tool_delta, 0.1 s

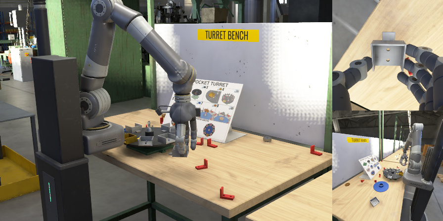R 53 479 1418, 1 100 -1, 21 0 98, 55, tips 0 -39 175, 30 38 178, 0 39 178, -30 32 177. Base. Camera 1450, -1 23 97, 100 3 0

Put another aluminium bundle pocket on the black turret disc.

R506544478500501483486t500510498i500491499m500491499r500501500 B500500500
